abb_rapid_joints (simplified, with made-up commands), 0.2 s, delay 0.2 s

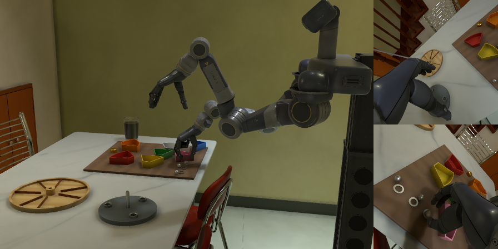R joints 42 52 -72 89 37 -69 22, 574 -152 56, 0 0 -100, 97 26 0, 29, tips 15 25 124, 24 69 125, 6 69 125, -10 41 66, -22 39 60. L joints -27 75 22 86 -33 -116 -12, 564 124 338, 0 0 -100, -100 0 0, 96, tips 15 12 123, 21 -106 124, 4 -106 125, -12 -107 122, -28 -104 102. Torso joints 583. Base. Camera 131 1480 627, 25 -94 -25, -96 -26 1
T_ROB_R: MoveAbsJ [41.6,52.1,-72.2,89.0,36.6,-68.8,22.3], v10, fine, tool0;
T_ROB_R: g_MoveTo 29.5;
T_ROB_R: Set_thumb [14.7,24.6,124.3];
T_ROB_R: Set_index [23.5,68.9,125.2];
T_ROB_R: Set_middle [5.9,69.3,125.0];
T_ROB_R: Set_ring [-9.9,40.6,66.1];
T_ROB_R: Set_little [-21.7,38.9,59.7];
T_ROB_L: MoveAbsJ [-27.1,75.2,21.9,85.8,-33.0,-115.6,-12.3], v10, fine, tool0;
T_ROB_L: g_MoveTo 96.0;
T_ROB_L: Set_thumb [15.1,12.0,123.1];
T_ROB_L: Set_index [21.1,-105.7,124.2];
T_ROB_L: Set_middle [4.0,-106.2,125.3];
T_ROB_L: Set_ring [-12.5,-106.9,121.5];
T_ROB_L: Set_little [-28.1,-104.4,102.2];
Set_torso [582.6];
Set_base [0.0,0.0,0.0];

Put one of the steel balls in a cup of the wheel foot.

T_ROB_R: MoveAbsJ [42.2,49.6,-73.4,87.3,34.8,-65.9,21.3], v80, fine, tool0;
T_ROB_R: g_MoveTo 29.2;
T_ROB_R: Set_thumb [14.7,25.1,123.8];
T_ROB_R: Set_index [23.5,69.1,125.2];
T_ROB_R: Set_middle [5.9,68.6,124.8];
T_ROB_R: Set_ring [-10.2,40.2,65.6];
T_ROB_R: Set_little [-21.5,38.9,59.7];
